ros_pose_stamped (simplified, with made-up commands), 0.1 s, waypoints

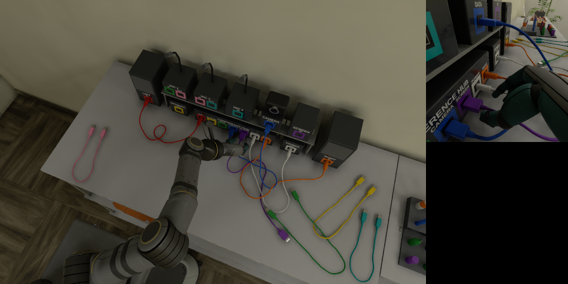R 604 -226 44, 70 -4 -72, -5 -100 0, 16, tips 13 19 105, 13 60 106, 5 36 63. Base. Camera 162 -315 1000, 39 17 -91, 37 -93 -1
pose: {position: {x: 0.6043, y: -0.2260, z: 0.0444}, orientation: {x: 0.926, y: -0.022, z: 0.376, w: 0.011}}
gripper: {position: 0.0164}
thumb: {thumb_x: 0.0129, thumb_y: 0.0190, thumb_z: 0.1046}
index: {index_x: 0.0128, index_y: 0.0597, index_z: 0.1055}
middle: {middle_x: 0.0055, middle_y: 0.0362, middle_z: 0.0626}
base: {forward: 0.0000, left: 0.0000, turn_left: 0.000}

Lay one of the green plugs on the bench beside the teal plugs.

pose: {position: {x: 0.5571, y: -0.2236, z: 0.0766}, orientation: {x: 0.926, y: -0.026, z: 0.375, w: 0.008}}
gripper: {position: 0.0188}
thumb: {thumb_x: 0.0126, thumb_y: 0.0173, thumb_z: 0.1046}
index: {index_x: 0.0128, index_y: 0.0619, index_z: 0.1054}
middle: {middle_x: 0.0054, middle_y: 0.0362, middle_z: 0.0627}
base: {forward: -0.0001, left: 0.0002, turn_left: 0.000}
